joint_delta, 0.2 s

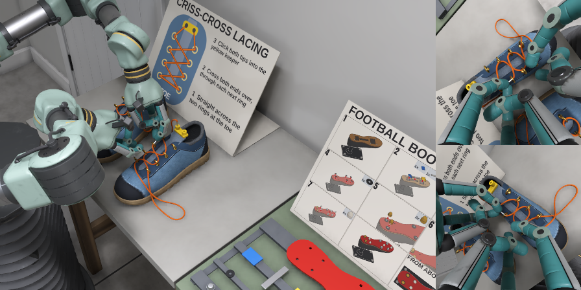R joints 114 15 -105 130 -149 85 61, 465 43 124, 63 29 -72, -52 -54 -67, 18, tips 0 24 114, 12 7 147, -12 7 147. L joints 105 35 -96 105 -102 81 -107, 511 71 113, 15 -33 -93, -90 -43 0, 12, tips 0 -28 100, 5 -4 144, -5 -4 144. Torso joints 204. Base. Camera 533 -887 1000, 10 71 -70, 99 -14 0

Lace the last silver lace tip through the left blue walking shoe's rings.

R500500500500500500500499t500500499i501500500m500500500 L533491473565405499591510t500500500i481504488m519503488 B500500500
